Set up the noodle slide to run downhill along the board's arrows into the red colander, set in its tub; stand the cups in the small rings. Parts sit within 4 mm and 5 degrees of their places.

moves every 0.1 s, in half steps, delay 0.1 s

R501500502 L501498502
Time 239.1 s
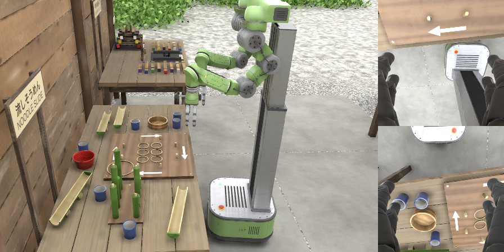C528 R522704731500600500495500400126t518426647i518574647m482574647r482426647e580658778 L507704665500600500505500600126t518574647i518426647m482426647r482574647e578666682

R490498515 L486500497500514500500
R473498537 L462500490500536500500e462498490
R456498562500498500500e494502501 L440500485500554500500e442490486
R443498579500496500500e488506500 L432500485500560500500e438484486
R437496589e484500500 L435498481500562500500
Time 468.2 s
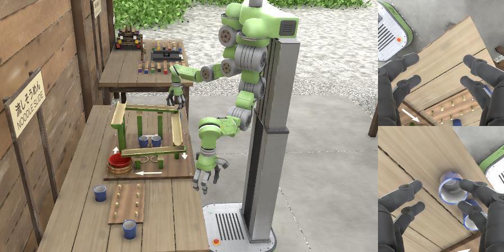C528 R483744784500600500582500442051t519466647i518534647m482534647r482466647e535664731 L521711529500600500447500415062t518539646i518461646m482461646r482539646e558669593

B500522500
B501538500
R502490487502500499500 B501548500
B500552500
R502494492 B500550500
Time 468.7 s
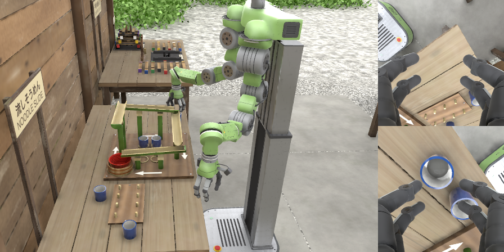C528 R483744769500600499581500442051t519466647i518534647m482534647r482466647e536663717 L522711514500600500447500415062t518539646i518461646m482461646r482539646e559669580

B500541500
B500526500
B500510500
hold
hold
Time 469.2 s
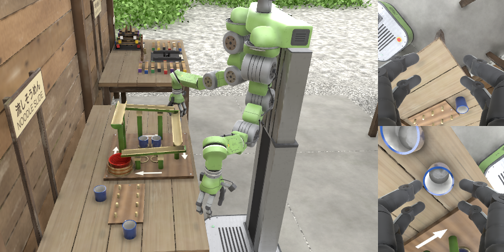C528 R485743753500600500582500442051t519466647i518534647m482534647r482466647e537663701 L524712498500600501447501415062t518539646i518461646m482461646r482539646e561669563

hold
hold
hold
hold
hold
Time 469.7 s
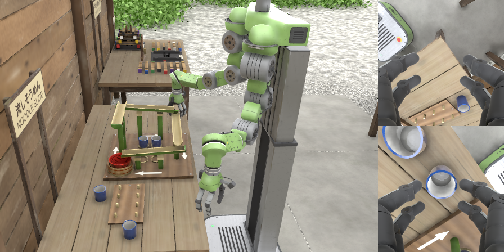C528 R485744754500600500582500442051t519466647i518534647m482534647r482466647e537663701 L524711499500600500447500415062t518539646i518461646m482461646r482539646e561669563

hold
hold
R502504503
R504516502t500494500i500506500m500506500r500494500
R505532504t500493500i500507500m500507500r500493500
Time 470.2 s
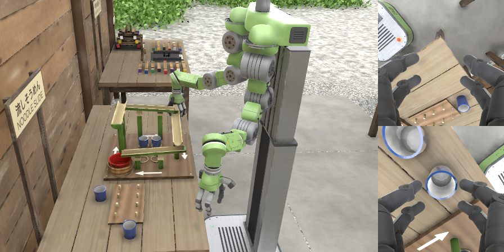C528 R485744755500600500582500442052t519466647i518534647m482534647r482466647e537663701 L523711499500600500447500415062t518539646i518461646m482461646r482539646e561669563

R504540502t500494500
R502536503
R503530501
R502522499i500501500
R502512499
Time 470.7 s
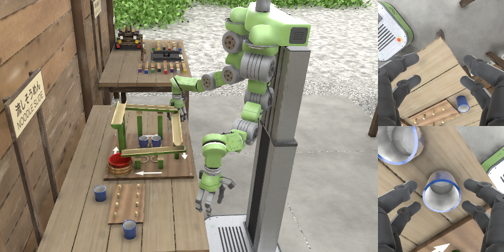C528 R485753755500600499581499442065t519459647i518540647m482540647r482460647e536666703 L523711499500600500447500415062t518539646i518461646m482461646r482539646e561669563

hold
hold
hold
hold
Rt500506500i500494500m500494500r500506500
Rt500511500i500489500m500489500r500511500
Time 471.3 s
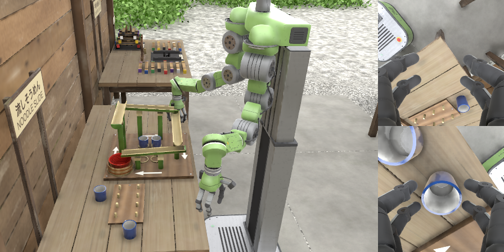C528 R485754755500600500582500442065t519459647i518541647m482540647r482460647e535666703 L524711499500600500447500415062t518539646i518461646m482461646r482539646e561669563

Rt500512500i500488500m500488500r500512500
Rt500512500i500488500m500488500r500512500
Rt500511500i500488500m500500499r500512500
Rt500502499i500496499m500495499r500505499
Rt500505498i500491497m500488497r500509497
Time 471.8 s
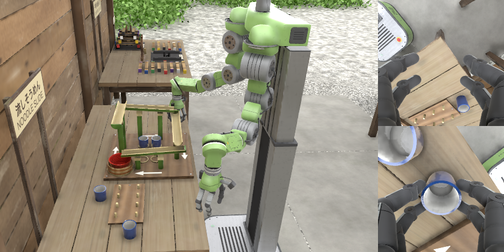C528 R485754755500600500582500442041t519473648i518529648m482531647r482471648e535666703 L524711499500600500447500415062t518539646i518461646m482461646r482539646e561669563

Rm500486497
Rt500505498m500489497
Ri500492498m500490498
Ri500493498m500491498
Rt500506498i500492498m500490498r500511497
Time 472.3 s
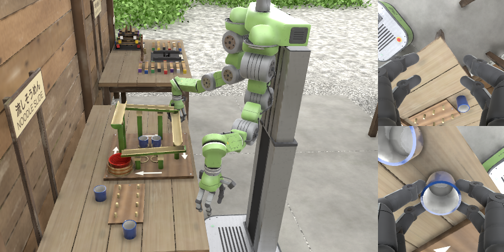C528 R485755755500600500582500442040t519472646i518528646m482530646r482471647e536666703 L524711499500600500447500415062t518539646i518461646m482461646r482539646e561669563

Rt500507498i500490497m500488497r500512496
R502484499t500508498i500489497m500487497r500514496
R502460499
R507434496r500513497
R513418487
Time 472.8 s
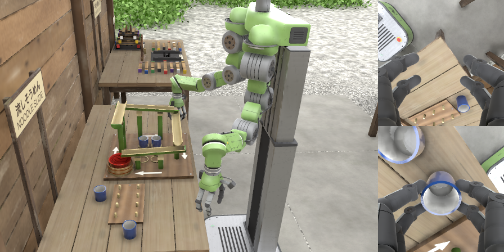C528 R485751755500600500581500442040t519472646i518528646m482530646r482471646e536665702 L523711499500600500447500415062t518539646i518461646m482461646r482539646e561669563

R518414484
R517418482
R516432483
R514446485
R511466491
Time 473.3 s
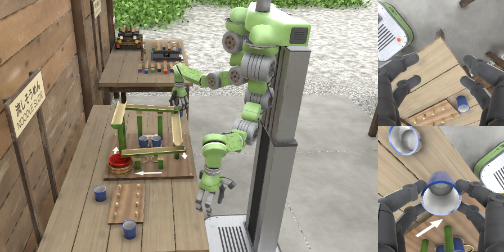C528 R489730751500600500582500442040t519473646i518528646m482529646r482471646e542661696 L524711499500600500447500415062t518539646i518461646m482461646r482539646e561669563

R505484497
hold
hold
B500497500
B500486500
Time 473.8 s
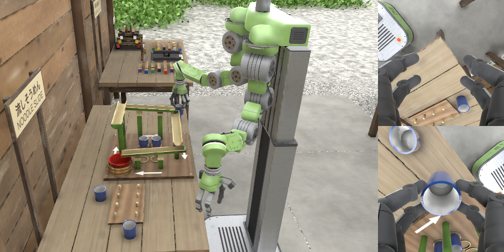C528 R490727750500600500582500442040t519472646i518528646m482529646r482471646e543660695 L523711499500600500447500415062t518539646i518461646m482461646r482539646e561669563

B500471500
B500457500
B500450500
B500449500
B500455500
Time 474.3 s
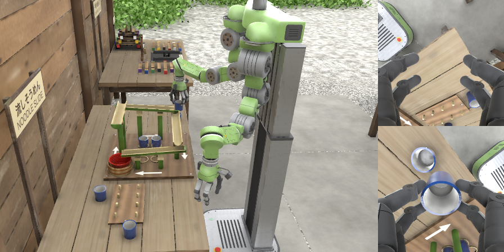C528 R488727765500600500582500442040t519472646i518528646m482529646r482471646e541660711 L522712514500600501447501415062t518539646i518461646m482461646r482539646e560669579

B500466500
B500482500
hold
R503490486
hold
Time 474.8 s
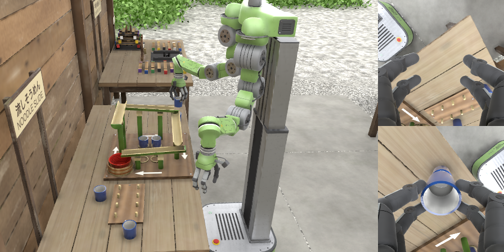C528 R487727780500600500581500442040t519472646i518528646m482529646r482471646e541660725 L521711529500600500447500415062t518539646i518461646m482461646r482539646e558669593

hold
hold
hold
hold
hold
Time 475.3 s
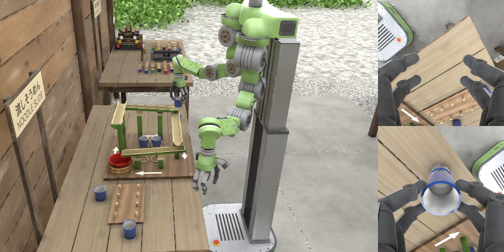C528 R487727780500600500582500442040t519472646i518528646m482529646r482471646e540660725 L521711529500600500447500415062t518539646i518461646m482461646r482539646e558669593

hold
hold
R491482477500498500500
R479468454
R469452433500496500500
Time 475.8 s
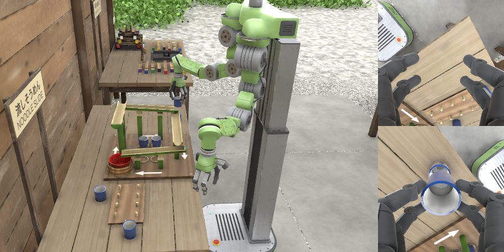C528 R486725777500600500582500443040t519472646i518528646m482529646r482471646e540660724 L521711529500600500447500415062t518539646i518461646m482461646r482539646e558669593

R463446419500494500500
R458438411500494500500
R456438407498494501500
R456438407498494501500e492488479
R458438406497494499500e487494482
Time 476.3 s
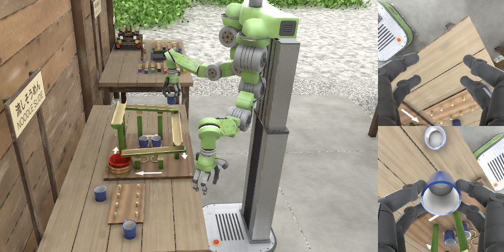C528 R475711756500600500585500447040t519473646i518528646m482529646r482471646e541656717 L521711529500600500447500415062t518539646i518461646m482461646r482539646e558669593

R458438406497494499500e482492485
R457440405498494501500e479484485
R457442402498492501500e474482483
R461446400497492499500e471484483
R465454395499492498500
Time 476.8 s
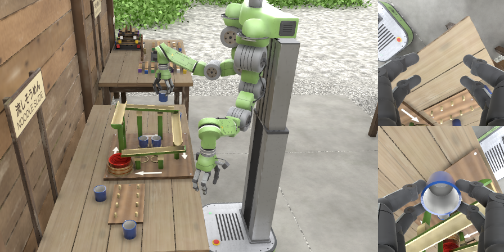C528 R465697734500600500587500451040t519473646i518528646m482529646r482471646e537653712 L521711529500600500447500415062t518539646i518461646m482461646r482539646e558669593

R468462393500492500500t499507498i501489497m501487497r501513497
R471472389498492501500
R474484387498492501500
R474498387498492501500
R474514387498490501500
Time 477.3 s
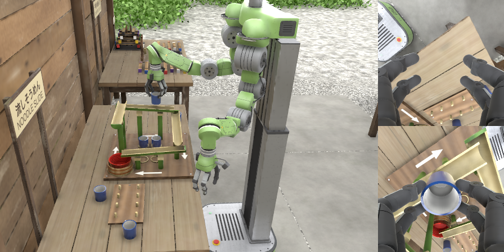C528 R456689702500600501591500458040t518472646i518528646m482530646r482471646e530650706 L521711529500600500447500415062t518539646i518461646m482461646r482539646e558669593

R472536395498490501500
R471558405498490501500e469526467
R471578422498490501500
R471590433498490501500
R473600444497492502500
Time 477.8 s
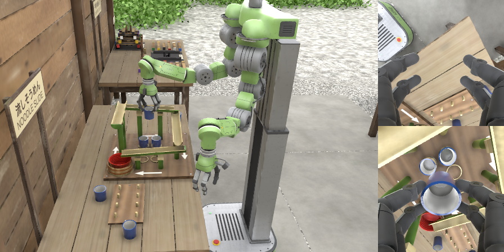C528 R449702678501600501594500466040t518472646i518528646m482530646r482471646e522655697 L521711528500600500447500415062t518539646i518461646m482461646r482539646e558669593

R474604453497492502500
R476608463497492502500
R478606471499494503500
R482600483499496503500
R487590494
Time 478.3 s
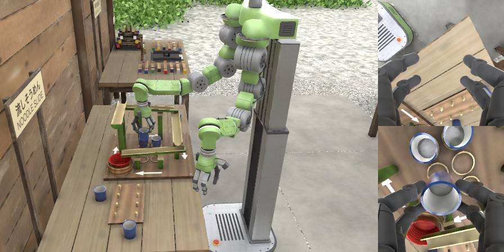C528 R442729666501600501596499472040t518472646i518528646m482530646r482471646e515663691 L521711528500600500447500415062t518539646i518461646m482461646r482539646e558669593

R494572501
R499554505498500504500
R499530505
hold
hold
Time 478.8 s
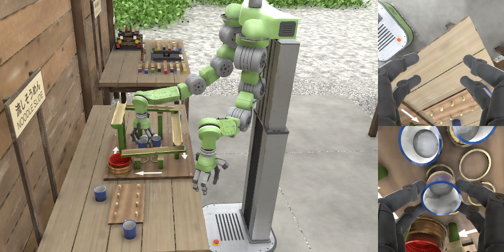C528 R441743666500600500596500473040t518472646i518528646m482529646r482471646e512666690 L521711528500600500447500415062t518539646i518461646m482461646r482539646e558669593

hold
hold
R502498503
R503498505
hold
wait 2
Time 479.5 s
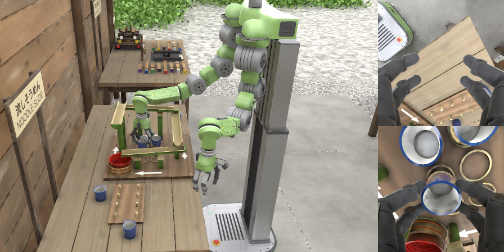C528 R441743666500600500596500473040t518472646i518528646m482529646r482471646e513666690 L521711528500600500447500415062t518539646i518461646m482461646r482539646e558669593

R502510503
R503522505
R503528505
R502524503
R501518502
R501512502
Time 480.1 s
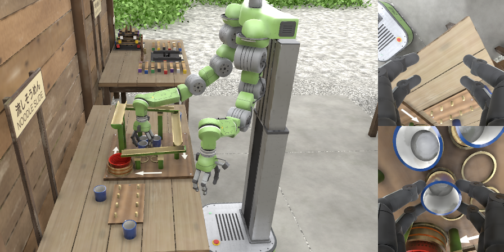C528 R441748667500600500596500473040t518472646i518528646m482529646r482471646e512667690 L521711528500600500447500415062t518539646i518461646m482461646r482539646e558669593

R501504502
hold
hold
Rt500504499i500494499m500494499r500507499
Rt500501500i500500501m500500501r500501500
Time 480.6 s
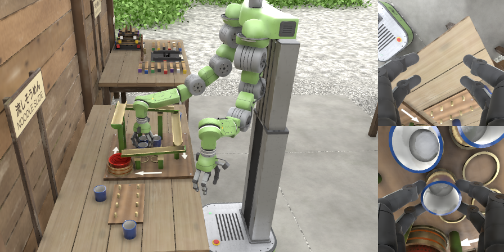C528 R441750667500600500596500473040t518472646i518528646m482529646r482471646e511667690 L521711528500600500447500415062t518539646i518461646m482461646r482539646e558669593

Rt500499500i500501500m500501500r500499500
Rt500498500i500501500m500501500r500498500
Rt500498500i500502500m500502500r500498500
Rt500497500i500503500m500503500r500497500
Rt500497500i500503500m500503500r500497500
Rr500498500
Ri500502500
Rt500499500
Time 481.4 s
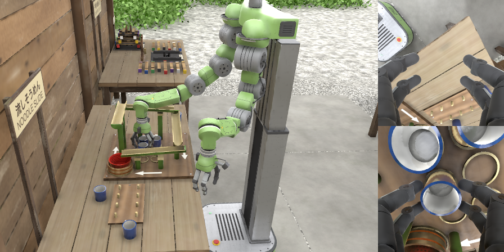C528 R441750667500600500596500473050t519467646i518533646m482534647r482467647e512667690 L521711528500600500447500415062t518539646i518461646m482461646r482539646e558669593

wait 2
R502472503t500494500i500506500m500505500r500494500
R503444505500498500500t500489500i500511500m500511500r500489500
R509418511500494500500t500489500i500511500m500511500r500488500
R518406522500490500500i500508500m500508500r500492500
R525398534499486498500
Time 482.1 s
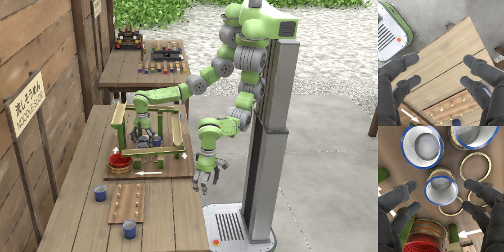C528 R441741667500600500597500475069t519457646i518542647m482542647r482458647e514667691 L521711528500600500447500415062t518539646i518461646m482461646r482539646e558669593

R531398540499484498500
R532400546501482497500
R535404551502482499500
R538410559502482499500
R539416565501484497500
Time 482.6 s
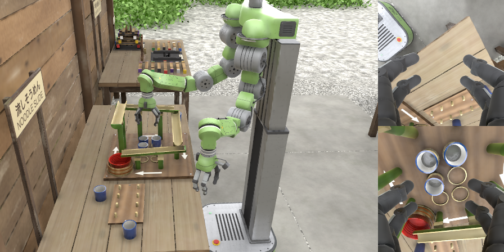C528 R447718676499600500599501487076t519454646i518546647m482546647r482454647e523663697 L521711528500600500447500415062t518539646i518461646m482461646r482539646e558669593

R539428577501488497500
R540444586
R538468598501500497500
R538486606501504497500
R536504609501508497500
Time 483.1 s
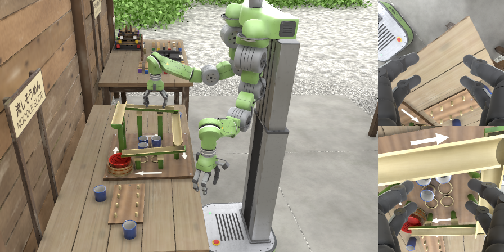C528 R458699697499600499600501496076t519454646i518546647m482546647r482454647e533657704 L521711528500600500447500415062t518539646i518461646m482461646r482539646e558669593

R536514609502510499500
R535526608502510499500
R538532606502510499500
R537538604502510499500
R536542602502510499500
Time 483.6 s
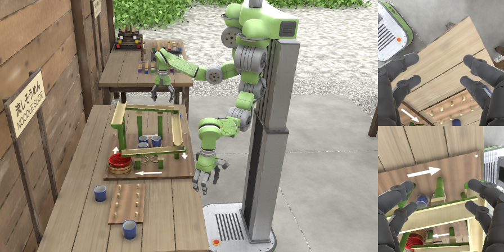C528 R466703724500600499599500489076t519454646i518546647m482546647r482454647e540659710 L521711529500600500447500415062t518539646i518461646m482461646r482539646e558669593

R537546599502510499500
R538546598502508499500
R537548597503508501500
R536550595503508501500
R536552595503506501500
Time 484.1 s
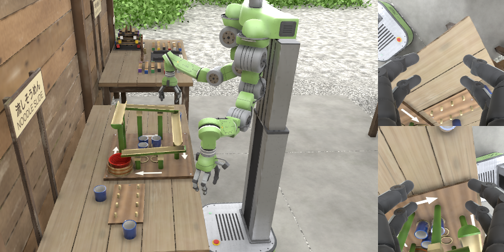C528 R475715750500600499598500481076t519454646i518546647m482546647r482454647e542663714 L521711529500600500447500415062t518539646i518461646m482461646r482539646e558669593

R535554593500506500500
R532560588500506500500
R530564580503506501500
R524566563503506501500
R517564544
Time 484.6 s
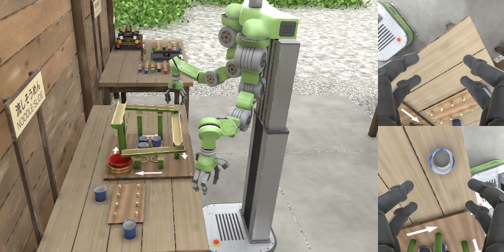C528 R483728771500600499597499476076t519454646i518546647m482546647r482454647e541667722 L521711529500600500447500415062t518539646i518461646m482461646r482539646e558669593

R509556523
R505546509
R503526501
hold
hold
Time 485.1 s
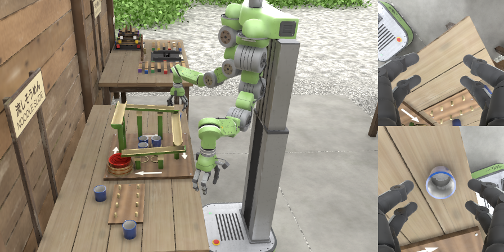C528 R486743779500600499596499474076t519454646i518546647m482546647r482454647e539671725 L521711529500600500447500415062t518539646i518461646m482461646r482539646e558669593

hold
hold
hold
R502500499
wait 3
R503518498t500506500i500495500m500495500r500505500
